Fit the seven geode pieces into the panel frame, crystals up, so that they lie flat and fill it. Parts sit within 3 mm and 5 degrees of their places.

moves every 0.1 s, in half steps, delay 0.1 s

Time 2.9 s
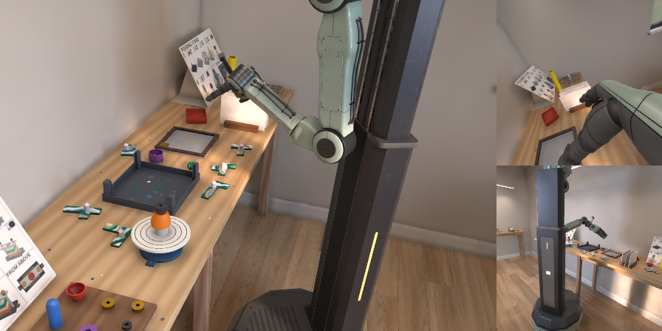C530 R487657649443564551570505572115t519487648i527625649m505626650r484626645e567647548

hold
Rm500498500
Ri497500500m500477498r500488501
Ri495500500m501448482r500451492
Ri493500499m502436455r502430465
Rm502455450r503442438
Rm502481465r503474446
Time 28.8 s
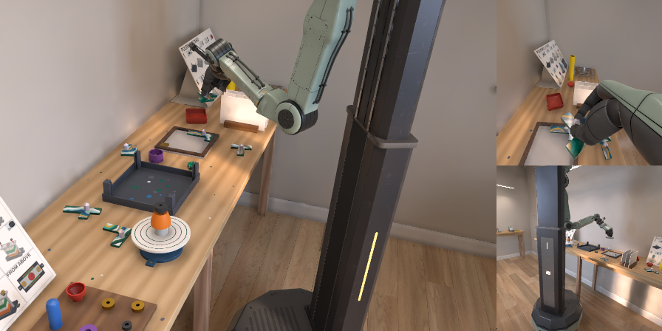C530 R471661667461589525555500583002t520541649i521570650m509553577r487552568e541637569

R490510510500542498500
R490508508500534498500
R490506508498526500500
R492504506498518500500
R494502504500510500500
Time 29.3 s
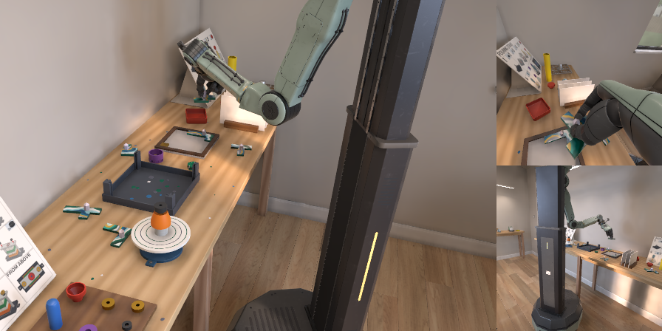C530 R468663670472589536580500560002t520541649i521570650m509553577r487552568e530634576

hold
hold
R500498498498500498500
hold
R500500500500500500500
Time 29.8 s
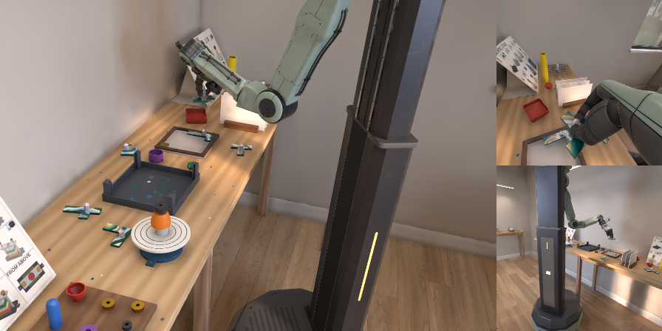C530 R468663670474589537582500558002t520541649i521570650m509553577r487552568e527633578

R500504500
R500512500e500512500
R500524500e500526500
R500534500e500538500
R500544500e502542500
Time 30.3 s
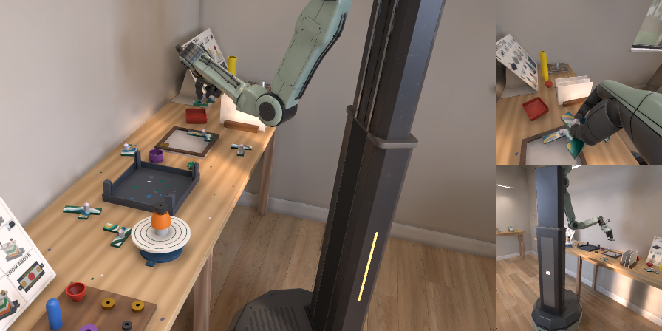C530 R468668670474589537582500558002t520541649i521570650m509553577r487552568e527636578

R500552500e502542498
R500546500e502540498
R500538500e500540500
R500540498e500540500
R500540498e500540500
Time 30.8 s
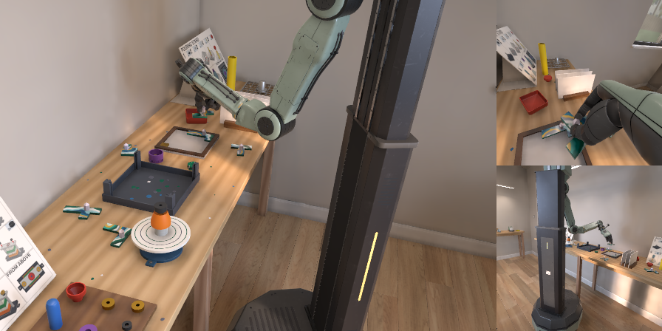C530 R468680670474589537582500558002t520541649i521570650m509553577r487552568e527647577

R500538500e500540500
R500538500e500540500
R500538500e500540500
R500540500e500540500
R500538500e500540500
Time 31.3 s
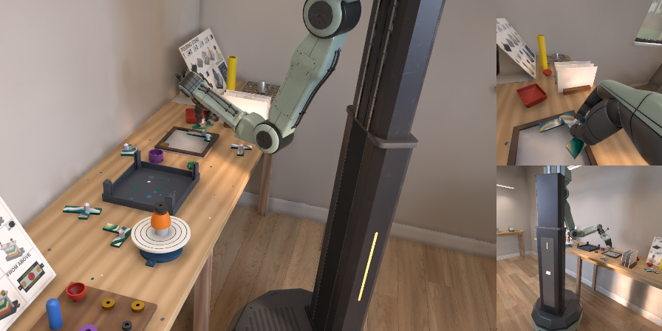C530 R468692670474589537582500558002t520541649i521570650m509553577r487552568e527658577

R500540500e500540500
R500540500e500540500
R500532500e500540500
R500520500e498534502
hold
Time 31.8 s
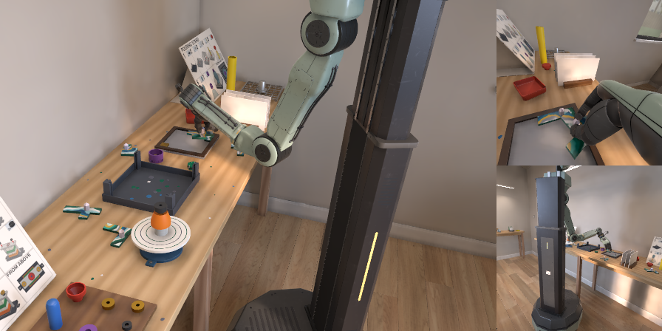C530 R468702670474589537582500558002t520541649i521570650m509553577r487552568e527669577

hold
hold
hold
hold
R498500500500504500500
R496498502500510500500
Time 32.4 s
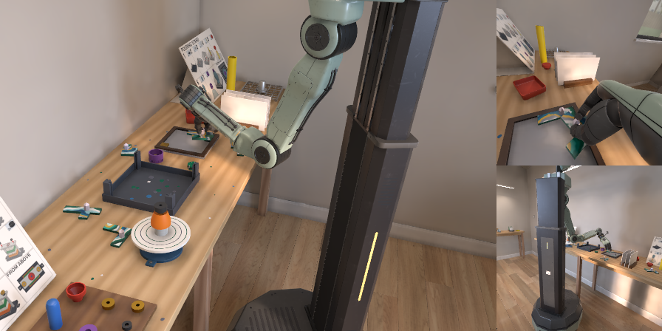C530 R468702670474589537582500558002t520541649i521570650m509553577r487552568e527671578

R492500506498520500500
R490502510498528500500
R490498512498532498500
R494496510498534498500
R494496508498530500500
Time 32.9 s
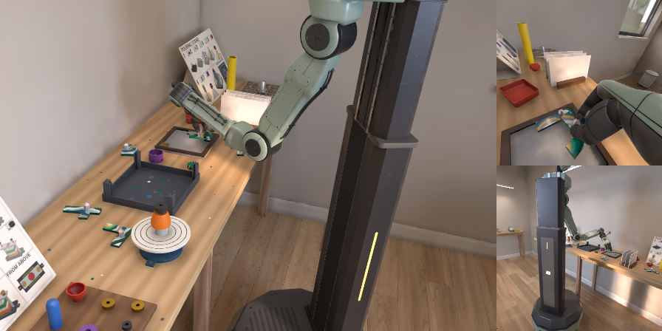C530 R466702672482590541592500540002t520541649i521570650m509553577r487552568e518667583

R494498506498522500500
R494502506500512500500
R494504506500506500500
R496504504
hold
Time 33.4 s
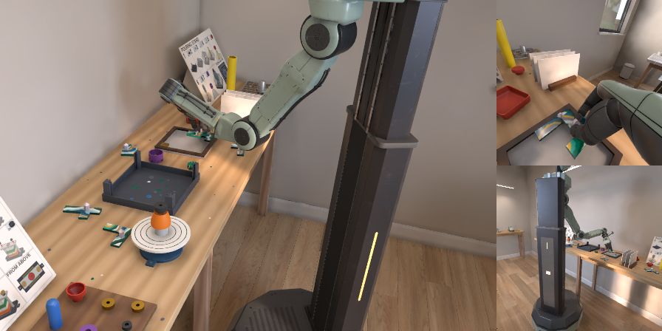C530 R465702674490590543598500522002t520541649i521570650m509553577r487552568e510662589

hold
hold
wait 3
R500504498
R498510498500500498500
R498518500
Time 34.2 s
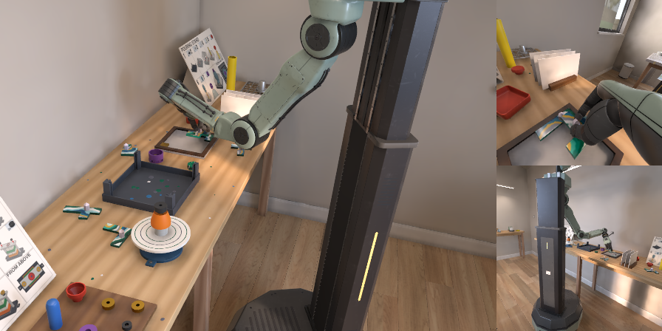C530 R465703675490590543598500522002t520541649i521570650m509553577r487552568e510662589

R498522500
R500524498
R500522498
R500518500
R500514500
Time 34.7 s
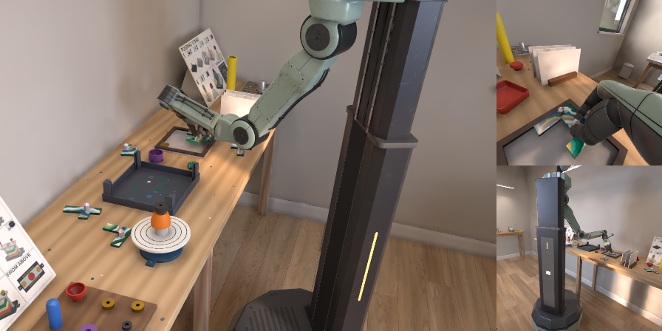C530 R464709674491590543598499522002t520541649i521570650m509553577r487552568e510662589

R502510500
R502506500
R502504500
R502504498
R500504498
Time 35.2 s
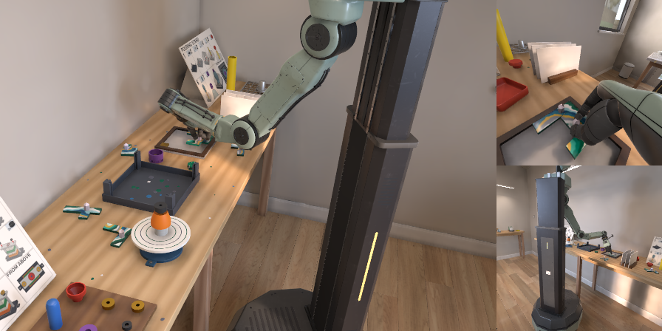C530 R465712675491590543598499522002t520541649i521570650m509553577r487552568e510662589

R500504500
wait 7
Rt501504499i501497499
Rt500501500i500500501
Rt500499500i500501500
hold
Rt500499500i500501499
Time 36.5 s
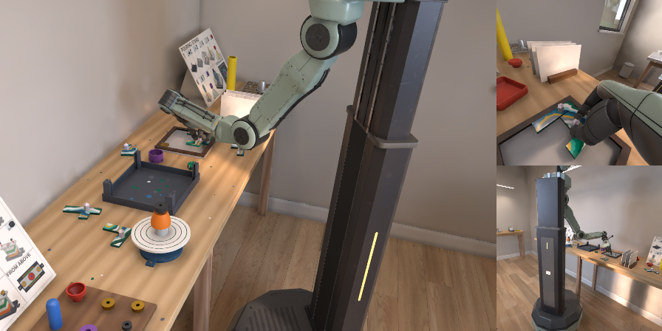C530 R465712674491590543598499522004t519539649i522571651m509553577r487552568e510662589

Rt500499500
Rt500495500i499505500m500500501r500500501
Rt500494500i499506500m500499506r500498505
Rt500496500m500499505r500497508
Rt500499500m500497506r500497508
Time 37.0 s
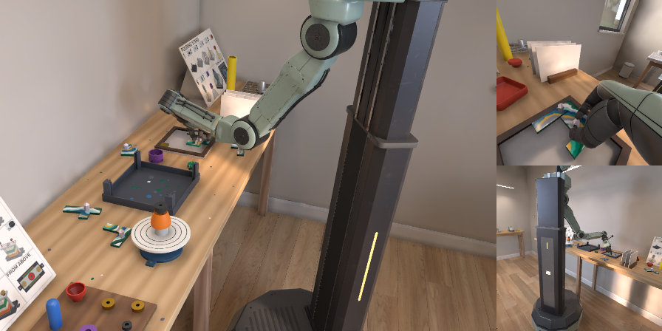C530 R465712674491590543598499522011t519534649i521576650m509552580r487550571e510662589

Rt500501500m499500507r500499506
Rr500500504
Rm500502504
Rm500501502
hold
R500492500m500500501
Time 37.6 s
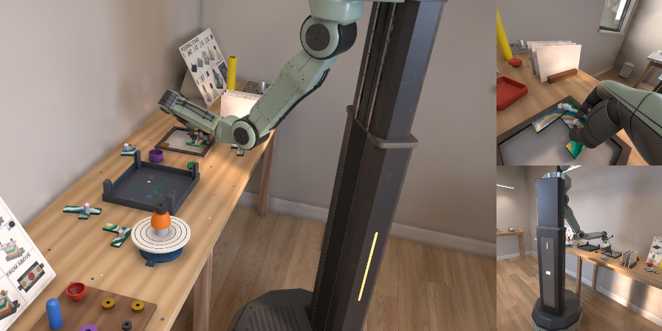C530 R465712674491590543598499522011t519534649i521578650m508552588r487549579e510662589

R500478500
R498470494500494500500
R494468486500488500500
R491472468500476500500
R483480450500458500500
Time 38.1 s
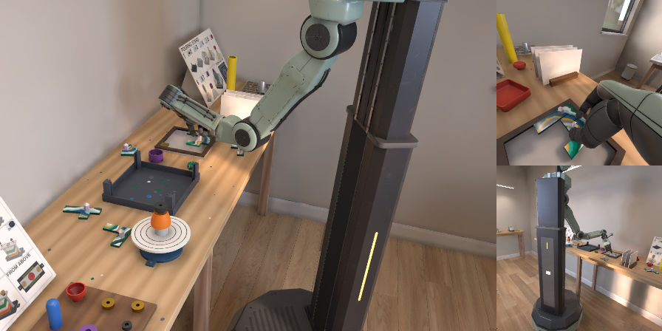C530 R464706672488590542596500529011t519534649i521578650m508552589r487549579e514665585

R480486437500448500500
R478488433502446500500
R478490433502446500500
R478492433500446500500
R478492435500446502500
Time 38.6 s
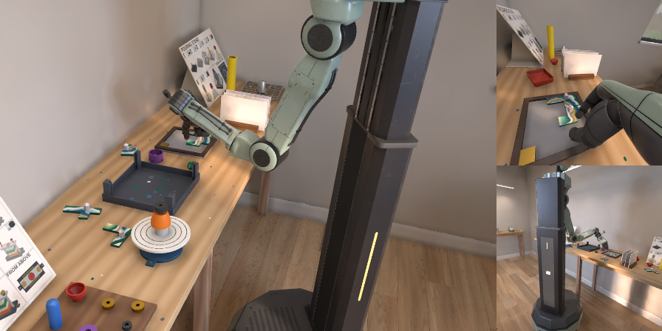C530 R458702656472590533574499567011t519534649i521578650m508552589r487549579e527672573

R478494435500444502500
R476496433500444502500
R476496433500446502500
R476496435500446502500
R476496435498446502500
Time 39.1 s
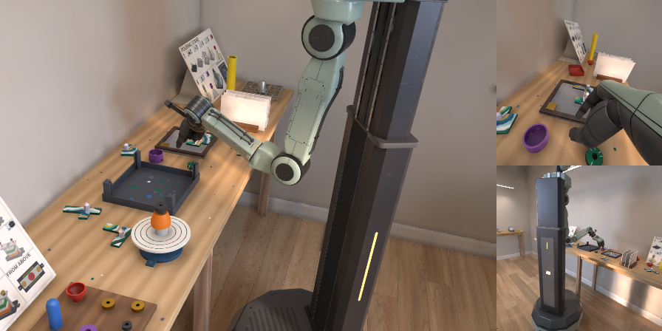C530 R451700637459590514531499595011t519534649i521578650m508552589r487549579e543676563

R474496433498446500500
R474496433500444502500
R474498435500444502500
R474498435498446502500
R472496433498446502500
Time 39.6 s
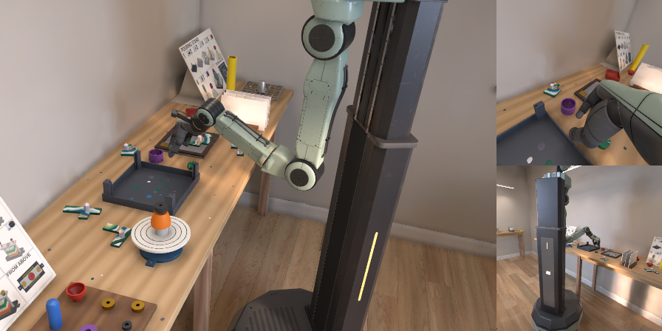C530 R444699617457590492479499598011t519534649i521578650m508552589r487549579e552677558

R470498433498444502500
R470498433498444500500
R470498435498446500500
R470498433496446500500
R470498431496444500500
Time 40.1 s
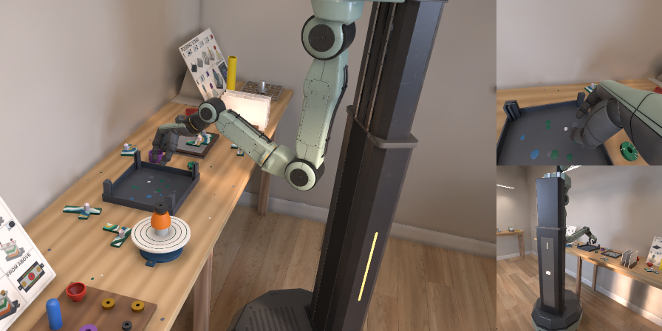C530 R436698598467590472433499574011t519534649i521578650m508552589r487549579e551677559

R470498431498444502500
R468500433498446502500
R468498431496446500500
R468498431496446498500
R468498431498446500500
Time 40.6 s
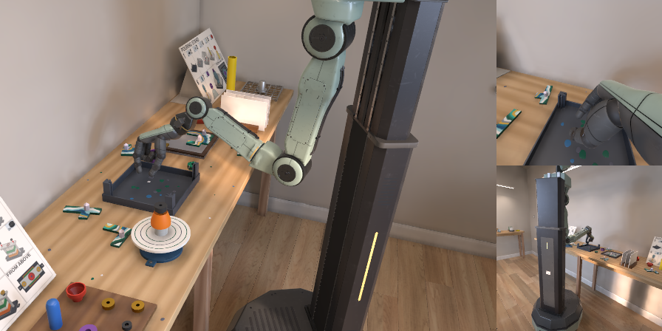C530 R429698578486590458405499530011t519534649i521578650m508552589r487549579e541676563

R468498431498446500500
R468498429498444500500
R468498429498444500500
R468498431498446498500
R468498431498446498500
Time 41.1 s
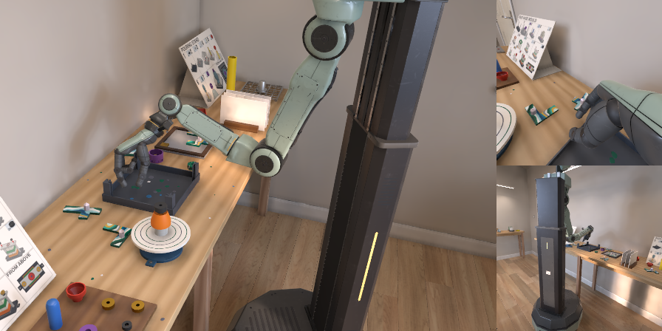C530 R420697556512590457404500473011t519534649i521578650m508552589r487549579e518670568

R470498429498446500500
R470498431498446500500
R472498433500446498500
R472500433500446498500
R476502439498450500500
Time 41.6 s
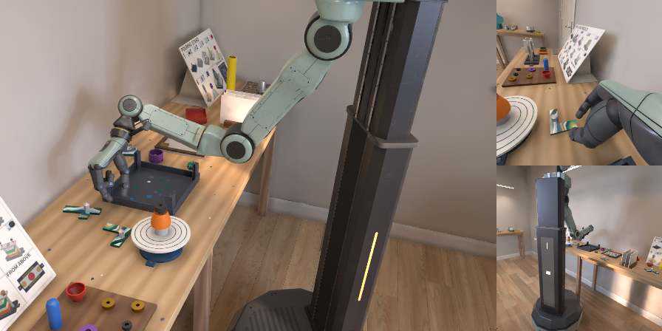C530 R414697539531589467427500432011t519534649i521578650m508552589r487549579e499661567

R481502447498454500500
R487504458500458500500
R491504468500466502500
R497504478500474502500
R500504488500482500500
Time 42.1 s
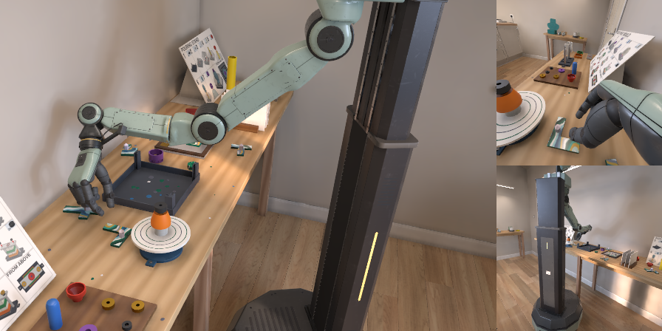C530 R410699526542589483462500407011t519534649i521578650m508552589r487549579e479644562

R500504496500490500500
R500502500
hold
hold
hold
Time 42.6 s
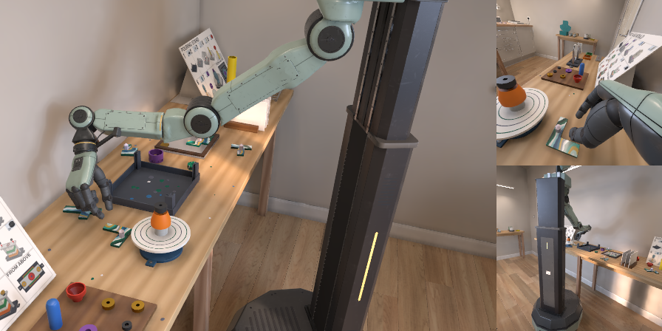C530 R410699525543589487471500404011t519534649i521578650m508552589r487549579e475640560

hold
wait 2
R504506498
R512514496
R520526493
R526534491
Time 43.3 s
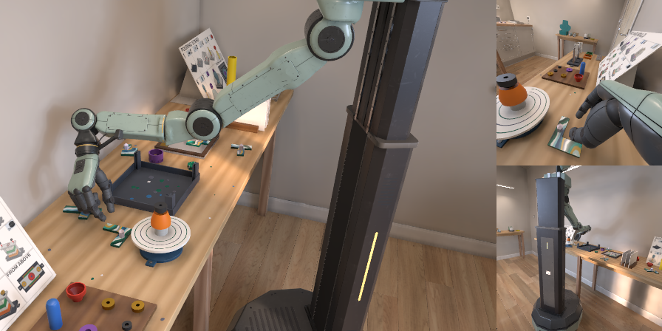C530 R412702525543589486471500404011t519534649i521578650m508552589r487549579e476642560

R530540491
R530540491
R528536491
R522528493
R516520494
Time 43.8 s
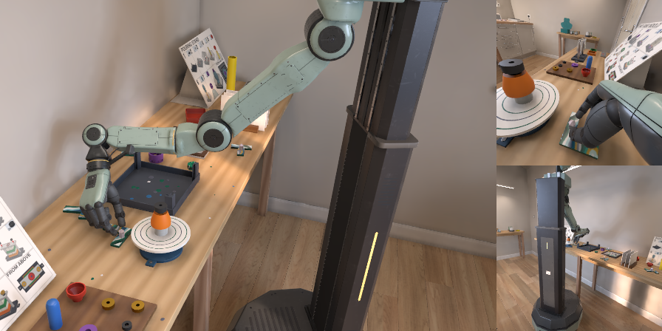C530 R419712522543589487471500404011t519534649i521578650m508552589r487549579e483649559

R510512496
hold
R502502500
hold
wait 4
R494492502
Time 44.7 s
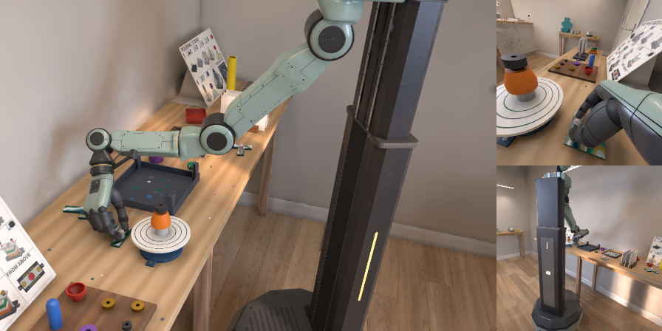C530 R421714521543589487471500404011t519535649i521578650m508552589r487549579e486651559

R486480506
R474466509
R466458511
R464454511
R466454509
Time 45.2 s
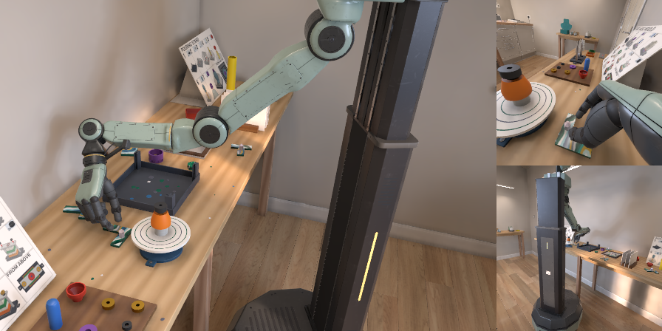C530 R415706524543589486471500404011t519535649i521578650m508552589r487549579e481647560

R472462507
R482476505
R492490504
R498496502
hold
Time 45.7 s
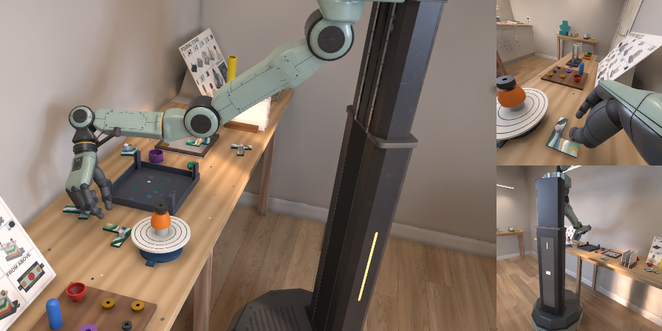C530 R410699525543589486471500404011t519535649i521578650m508552589r487549579e475640561

hold
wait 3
R504506498
R510514496
R520526493
R526534491
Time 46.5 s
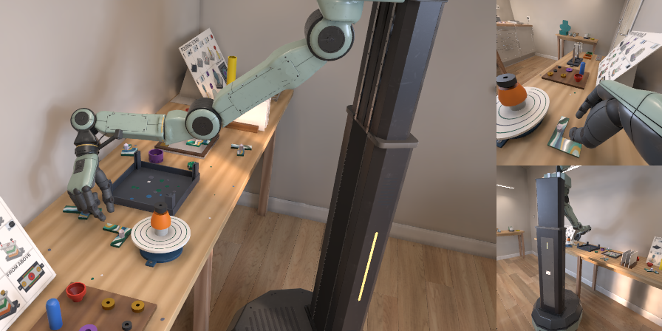C530 R411702525543589486471500404011t519535649i521578650m508552589r487549579e476641560

R532540491
R532540491
R528536491
R522528493
R514520494
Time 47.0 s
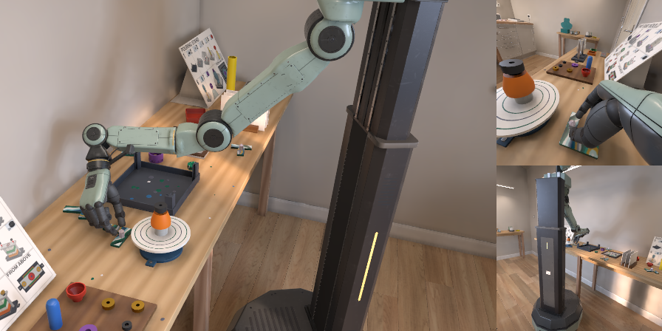C530 R419712522543589487471500404011t519535649i521578650m508552589r487549579e484649559

R510512496
R506506498
R502502500
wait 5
Rt500504500i500496500
Rt500505500i500495500
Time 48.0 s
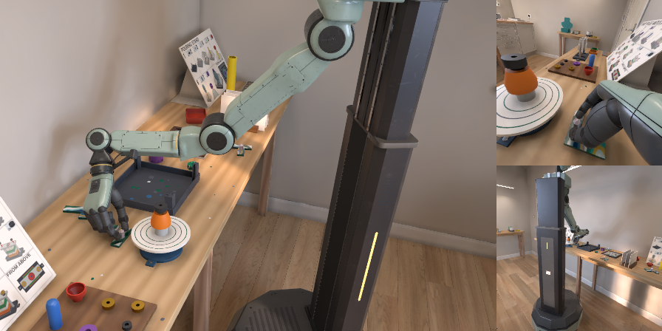C530 R421714521543589486471500404011t519535649i521578650m508552589r487549579e486651559

Rt500505500i501495500
Rt500505500i501495500
Rt500504500i501495500
Rt500500499i500499500
Rt500504498i500496498m500500499r500500499
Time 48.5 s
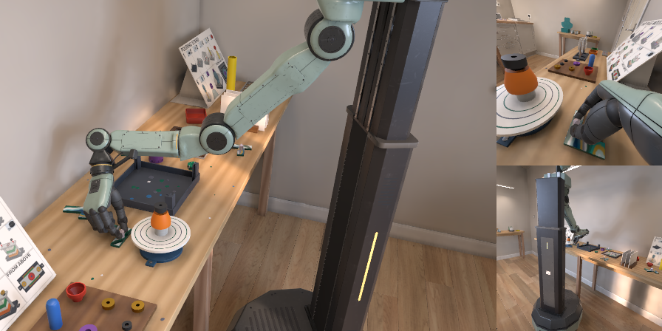C530 R421714521543589486471500404002t520541649i522572651m508552589r487549579e486651559

Rt501507498i501493498m500500496r500500496
R500492500
R500478500i501494498m500500496r500500496
R500466506500506500500m500500496r500500497
R499460520500512500500t501507498m500500496r500500497
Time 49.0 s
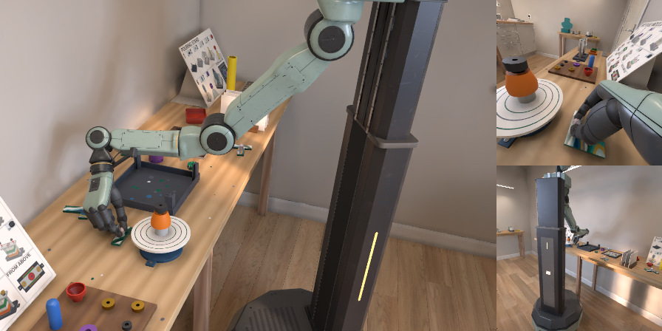C530 R421712521543589486471500404001t519541649i522570650m508553585r487549575e486652559

R499456540500524500500m500500496r500501497
R500456562500538500500
R504458576500548498500m500500496r500501497
R508462584500552498500
R509466590500554500500
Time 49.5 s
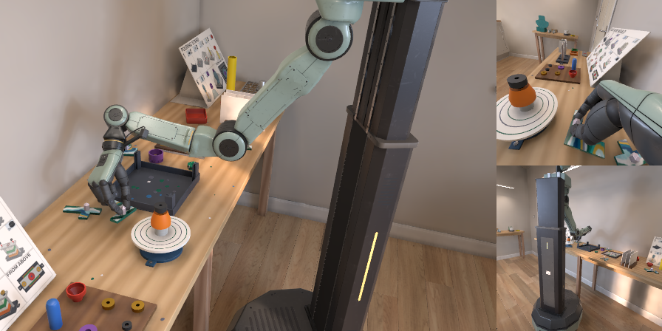C530 R421700534537589475445500417001t520541648i522571650m508553579r487550571e497660565

R511470592500554500500m500501499r500501498
R513472592500554498500
R517474595500554498500
R519478597502554500500
R521482599502554500500
